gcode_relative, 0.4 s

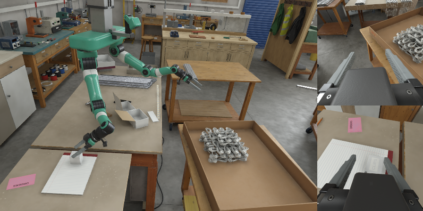R 149 -610 94, -68 -39 -63, -46 88 -5, 74. L 718 200 281, 88 0 -47, 0 -100 0, 80. Base. Camera 843 -1360 955, -24 84 -49, 95 31 7

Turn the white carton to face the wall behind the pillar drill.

T1 G91 G1 X-1.0 Y4.5 Z-2.5 A1.5 B-0.3 C-0.5 S73.5
